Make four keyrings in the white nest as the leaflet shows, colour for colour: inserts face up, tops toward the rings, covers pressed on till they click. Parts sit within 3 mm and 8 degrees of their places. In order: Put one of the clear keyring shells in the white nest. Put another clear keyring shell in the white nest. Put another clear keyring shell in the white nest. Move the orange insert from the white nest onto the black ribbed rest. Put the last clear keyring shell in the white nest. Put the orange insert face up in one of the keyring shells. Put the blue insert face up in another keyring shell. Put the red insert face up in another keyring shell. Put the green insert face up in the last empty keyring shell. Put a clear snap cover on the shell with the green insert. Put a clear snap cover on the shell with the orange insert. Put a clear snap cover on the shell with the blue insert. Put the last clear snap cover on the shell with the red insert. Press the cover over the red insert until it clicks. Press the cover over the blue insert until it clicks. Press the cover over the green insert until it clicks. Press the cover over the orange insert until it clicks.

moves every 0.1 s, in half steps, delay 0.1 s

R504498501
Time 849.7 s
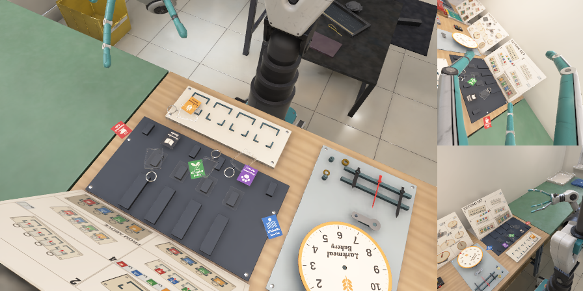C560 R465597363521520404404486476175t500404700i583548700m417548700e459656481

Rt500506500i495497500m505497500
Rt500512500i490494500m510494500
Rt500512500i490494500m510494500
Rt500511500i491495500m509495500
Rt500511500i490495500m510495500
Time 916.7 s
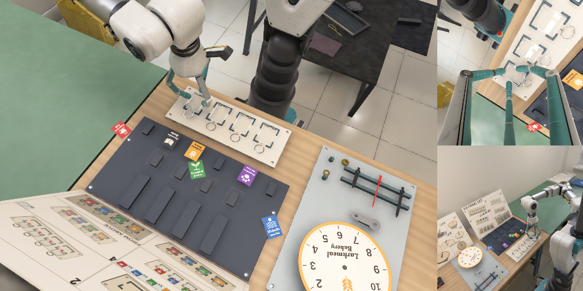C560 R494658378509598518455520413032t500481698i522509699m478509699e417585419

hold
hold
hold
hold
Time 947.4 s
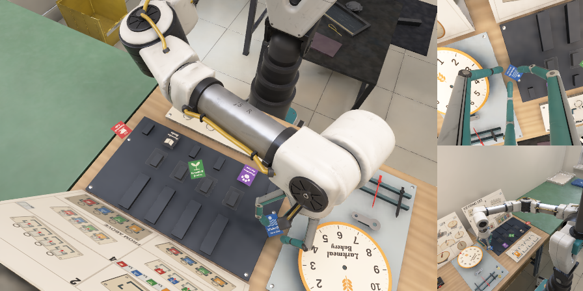C560 R539657293489599492473505596039t500474700i522513699m478512700e479594356

hold
R501506504499498496500
R501514504498496493500
R499524504496496492500
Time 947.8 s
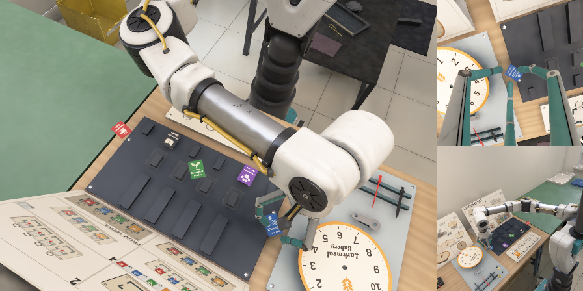C560 R539658293491599492472505596039t500474700i522513699m478512700e478595357

R499528502
R499526502
R502520501
R502512501
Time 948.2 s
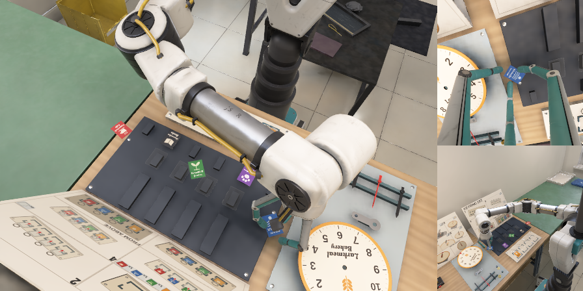C560 R539662293493599490471507595039t500474700i522513699m478512700e476598358

hold
R502502501
hold
hold
Rt500505500i496498500m505498500
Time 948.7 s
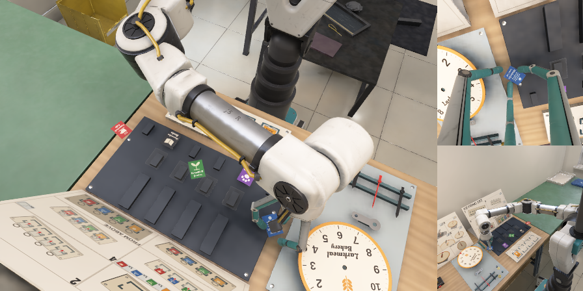C560 R539663293493599490471507595039t500474700i522513699m478512700e476598358

hold
Rt500505500i496498500
Rt500503499i497498499m505497498
R502500501t500501500i498499500m501499499
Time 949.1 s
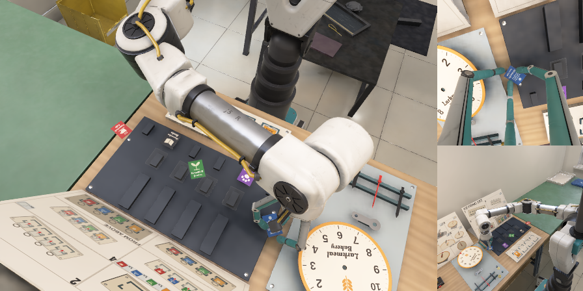C560 R539663293493599490471507595028t500480699i519511699m483510700e476598358

hold
hold
Ri498499500
Rm500501501
hold
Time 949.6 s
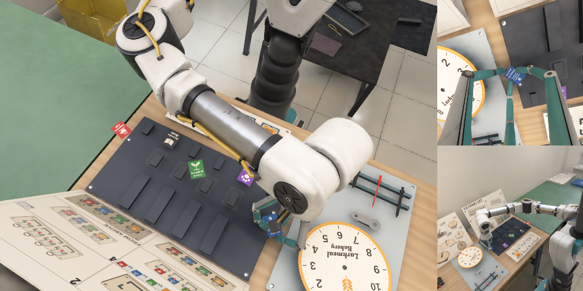C560 R539663293493599490471507595028t500480700i518510699m482509699e476598358

R504498501i498499500
Ri497499500
Rm501502500
R502498501
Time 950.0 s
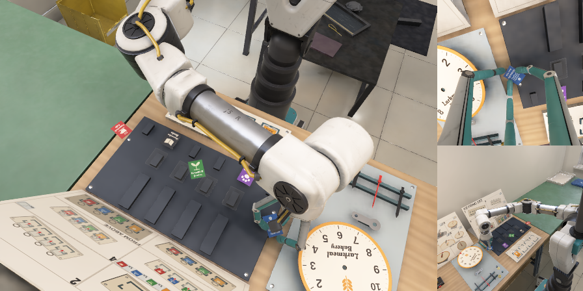C560 R539663293493599490471507595027t500480700i518510700m482509700e476598358

hold
R502498501
Ri498500500
R502496501
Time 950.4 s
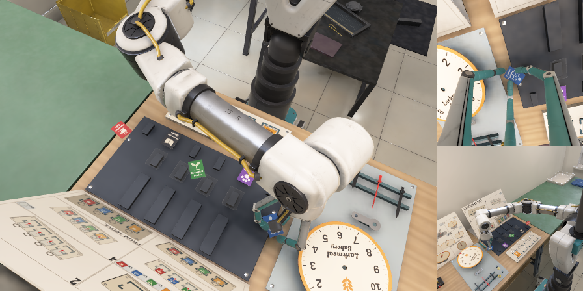C560 R539663293493599490471507595028t500480700i517510700m482511700e476598358

hold
R504494501m502500499
R504492501i498500499
R504486501m502499499
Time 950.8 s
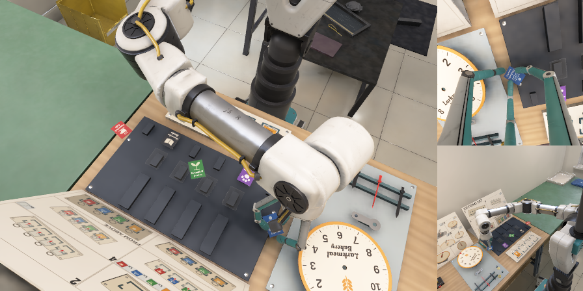C560 R539663293493599490471507595028t500480700i517510700m482511700e476598358

R502480501i498501499
R501474503
R503474503m502499500
R504476501i501500500m501500500
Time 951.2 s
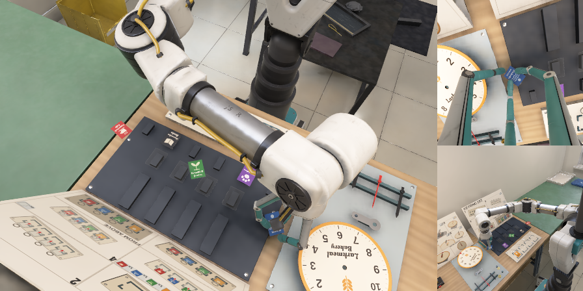C560 R539660294493599490471507595026t500480700i516511699m483510699e476596358

R504480501m499500500
hold
R502492501
hold
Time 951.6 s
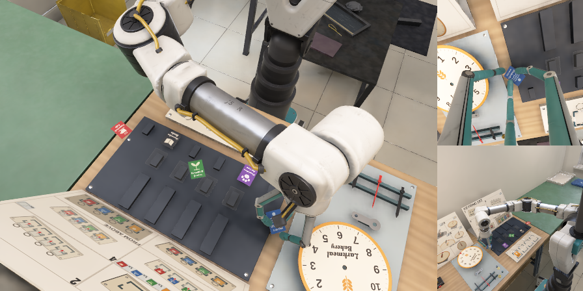C560 R539657294493599490471507595027t500480700i517510699m483510699e476595357

hold
hold
hold
R500494506498496499500
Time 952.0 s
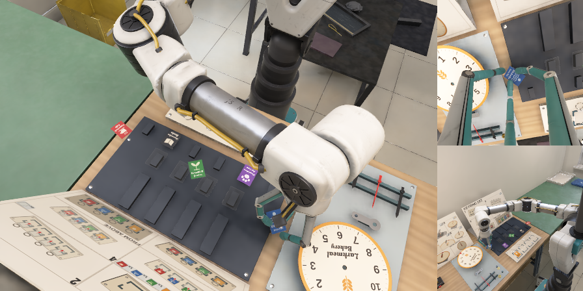C560 R539657294493599490471507595027t500480700i517510699m483510699e476595357

R496492516494490500500e477508511
R492488529487478502500e455510520
R487488542480468501500
R481488559473454503500
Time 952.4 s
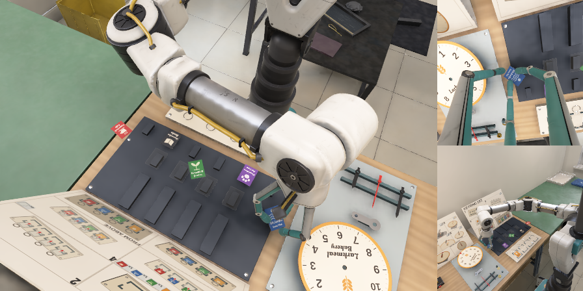C560 R538655297494598483462513591027t500480700i517510699m483510699e470596360

R476490572468444506500
R471490587466434511500
R468492595467428516500
R466492600470424523500
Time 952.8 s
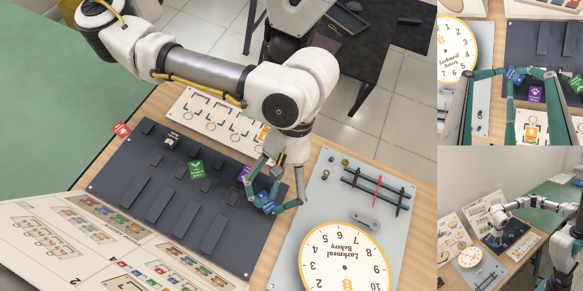C560 R533653308499593463432526569027t500480700i517510699m483510699e453596370

R463494602475422527500
R463492602482420532500
R463494602488420534500
R464494600495420537500
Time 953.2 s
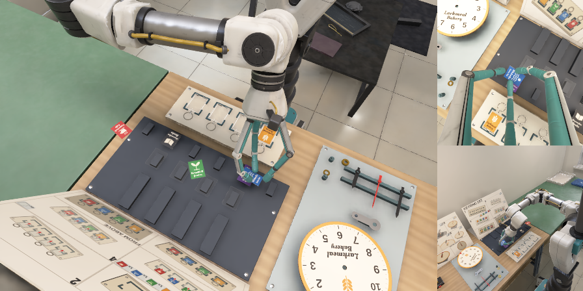C560 R527652324503587452406519528027t500480700i517510699m482510699e439591381

R464496600501422539500
R465496596508422537500
R466496594514422537500
R466496590522422533500
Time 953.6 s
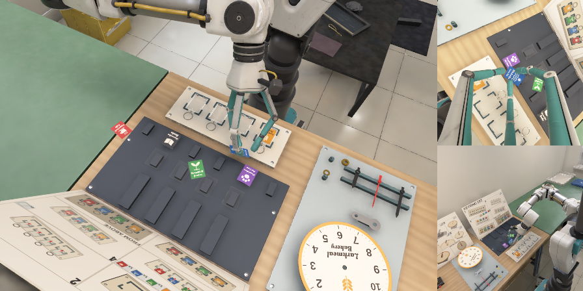C560 R521652340506589455401498483027t500480700i517510699m482510699e431584391

R466498588529422532500
R468500582535424527500
R470502578540424525500
R474506572542428519500
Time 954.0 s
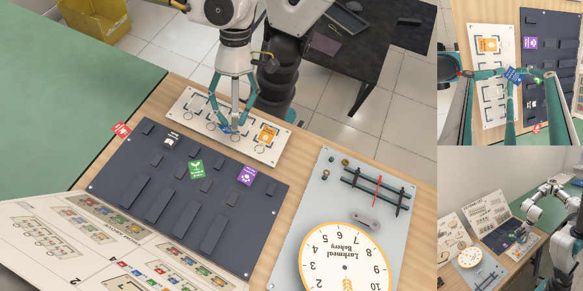C560 R515653356506596474420489442027t500480700i517510699m482510699e426578398

R477508564542434513500
R481512553540444508500e494502511
R484512543535454504500
R488516532526466503500
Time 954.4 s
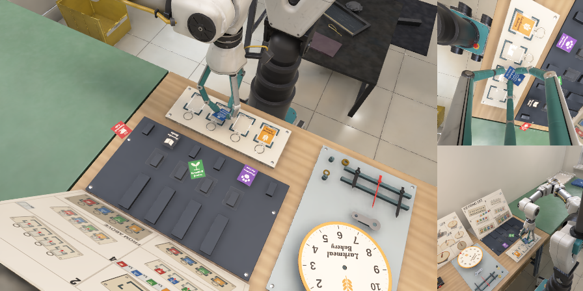C560 R511655367505600498445501417027t500480700i517510699m482510699e425578400

R492516523521476501500
R495514513
R500510506
R501504503502498501500
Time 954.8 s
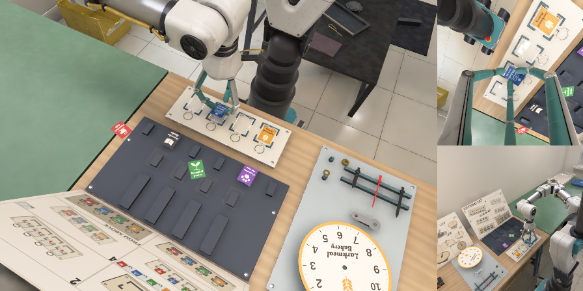C560 R510657371504600507454508412027t500480700i517510699m482510699e425580399

hold
hold
hold
R504504501
R504508499
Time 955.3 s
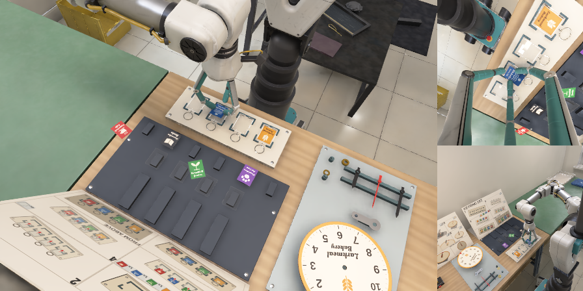C560 R509658371504600508454509412027t500480700i517510699m482510699e425580399

R506510500
R504508499
hold
R499502502
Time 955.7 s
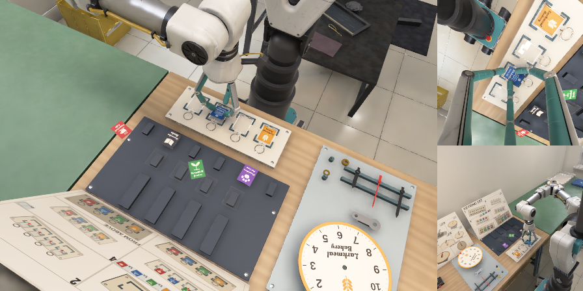C560 R510659370504600508454509412027t500480700i517510699m482510699e426581399

R501502503
R504502501
R506500502
R505500504
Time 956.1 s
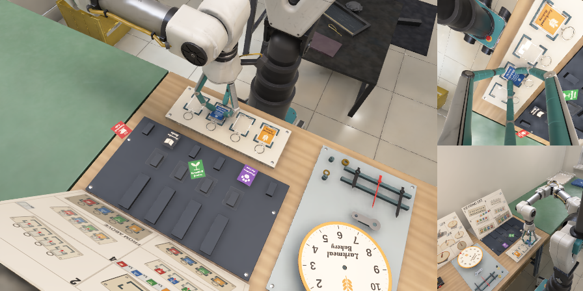C560 R510660371504600508454509412027t500480700i517510699m482510699e426582399

R504498506i501499500
hold
R503498503m500500501
hold
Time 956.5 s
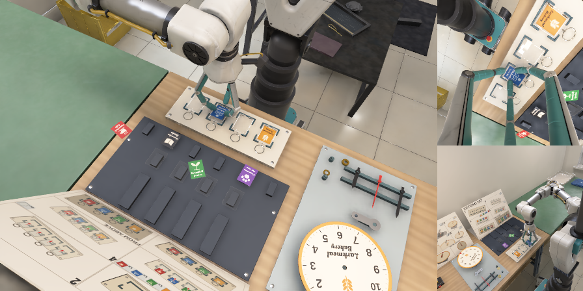C560 R510660371504600508454509412027t500480700i518509699m482510699e426582399

hold
Rm501499500
Rt500499500i502502500m499501500
hold
hold
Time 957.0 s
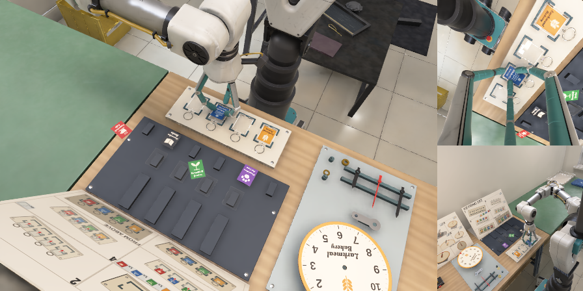C560 R510660371504600508454509412029t500480700i519510699m482510700e426582399

Rt500499500i502501500m498501500
Rt500499500i502501500
Rt500499500i502501500m498500500
Rt500498500i502502500m498500500
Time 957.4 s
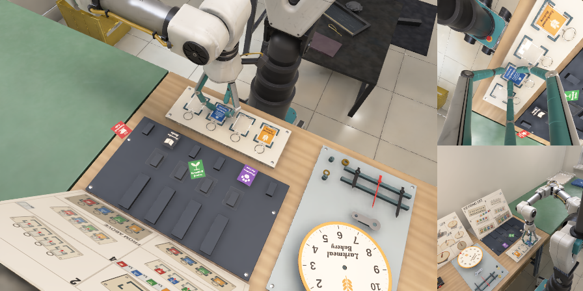C560 R510660371504600508454509412032t500479700i521512699m481511700e426582399

Ri502501500m497501500
hold
Rt500498500m497502501
Rm498502501
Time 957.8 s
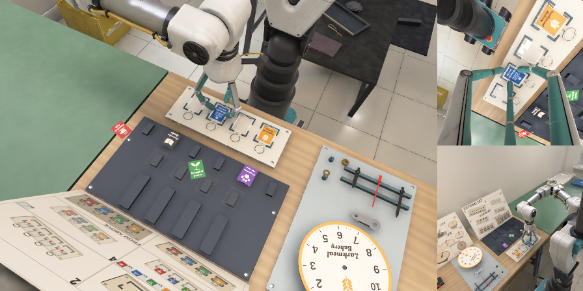C560 R510660371504600508454509412036t500477700i523513699m479511699e426582399

Rt500498500m498503501
Rt500498500
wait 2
R502490501499504502500t500501500m499500500
R498480499499512502500
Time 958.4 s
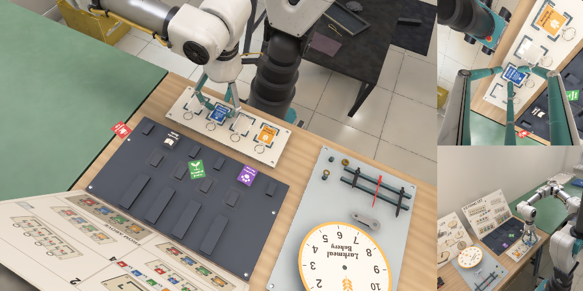C560 R510660371504600508454509412039t500474700i523513699m479513700e426581399

R490470498499528504500
R482466498498548506500
R470466494495570509500
R462468493495590509500i499500500e483472541
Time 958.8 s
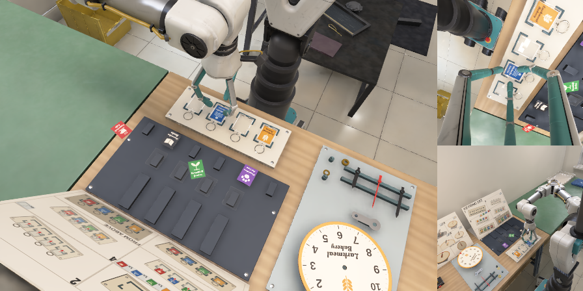C560 R508656371503600506439507421039t500475700i523513699m478513700e424578401

R457474491494604511500e480472544
R452478491495614509500e477474551
R450484491493618508500
R448486490493620508500
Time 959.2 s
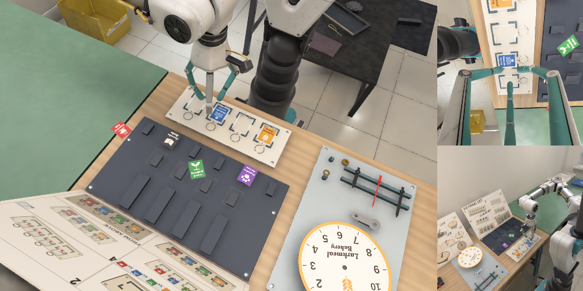C560 R500651369500600502405501469038t500475700i522513699m478513700e421574409

R448490490491622507500
R449492488492622505500
R449494488492622504500e482492551
R448494490492622504500
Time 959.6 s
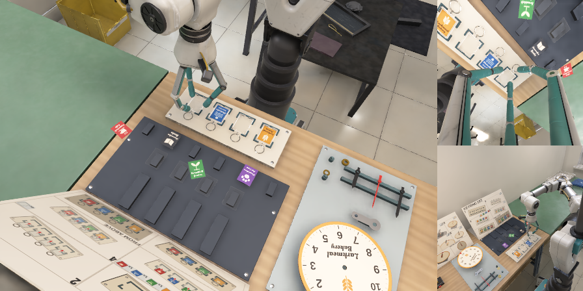C560 R491650367497600499407497537038t500475700i522513699m478513700e418573416

R450496491490622503500
R449498488490622503500
R449500488491622501500
R447500487491622501500
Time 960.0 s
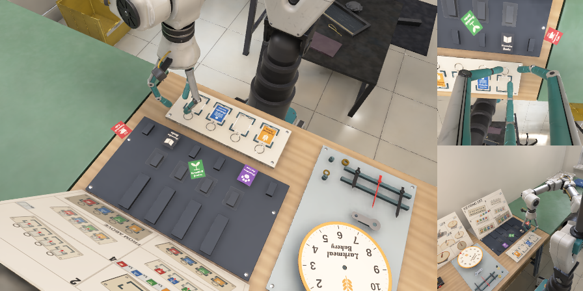C560 R482650365494600497453500588038t500475700i522513699m478513700e416573422

R449500488491622501500e492502535
R449500488491622501500e492500533
R449502488494622500500e493500531
R447504487494622500500e494504530
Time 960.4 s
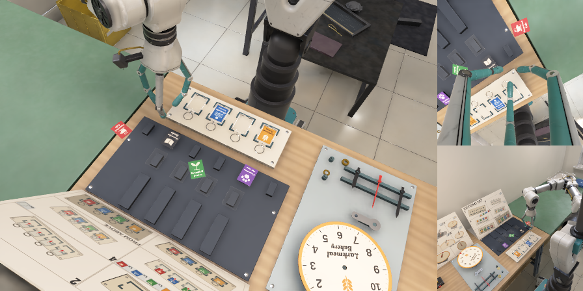C560 R472650363492600497521504598038t500475700i522513699m478513700e415573427

R447504487494620500500e495506526
R447506487493620502500e496504522
R449506488493622502500
R447506487495622502500
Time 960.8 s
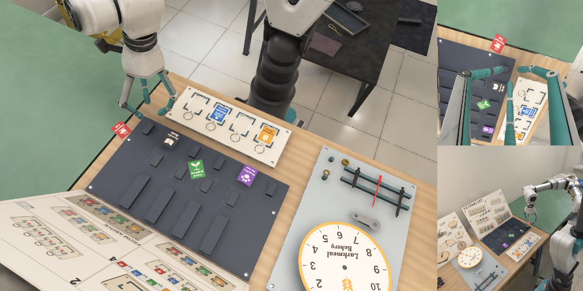C560 R463651361491600500579507561038t500475700i522513699m478513700e415573431

R449508488495622502500
R447510487496620505500
R450512486496616505500
R453512488498608506500e500506500
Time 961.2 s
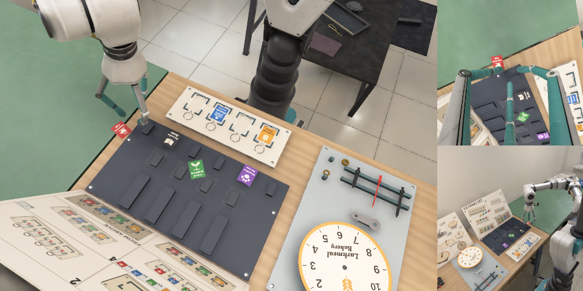C560 R454653359491600503600509496038t500475700i522513699m478513700e414575432

R461512490498594506500e499502502
R467512492498580506500
R477512494498560506500
R482512496499544504500
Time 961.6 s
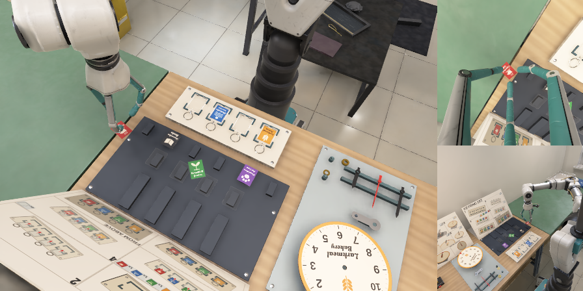C560 R447656357491599507584511446038t500475700i522513699m478513700e414576431

R490508498499526502500
R496506499499514502500
hold
hold
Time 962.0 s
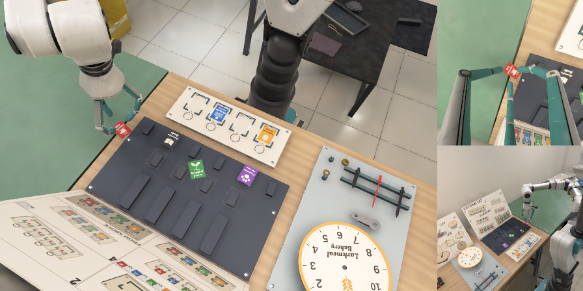C560 R445657357491599508574512434038t500475700i522513699m478513700e414577431

hold
hold
R503506503
R503514503500498500500
R501524503
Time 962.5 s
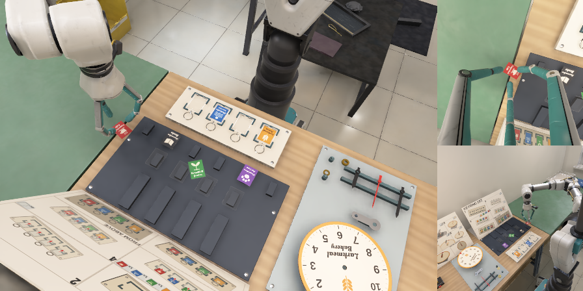C560 R445659357491599508574512434038t500475700i522513699m478513700e414577431

R501528503
R502526501
R502522501
R502518501
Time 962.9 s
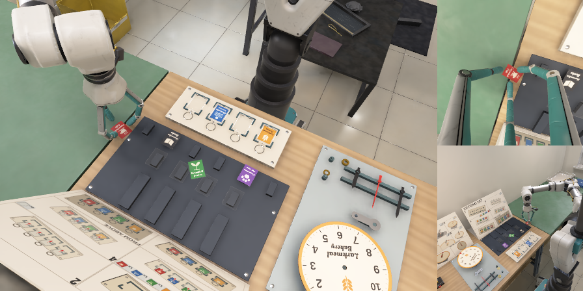C560 R445663357491599508574512434038t500475700i522513699m478513700e414579431

R502516501
R502514501
R501516503i500501501
R499516502m500502501
